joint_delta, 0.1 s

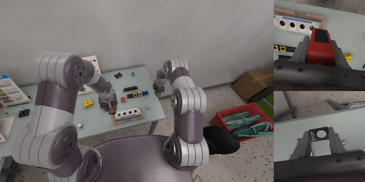R joints 6 54 30 64 0 31 -102, 521 -240 88, 1 0 -100, -99 -11 -1, 41. L joints -15 12 37 109 0 22 20, 361 107 221, 0 0 -100, -10 100 0, 46. Torso joints 886. Base. Camera 13 -10 891, 56 -7 -82, -12 -99 0

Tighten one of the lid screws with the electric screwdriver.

R500501499499500502500490 L501508504496500493493490 B500500500
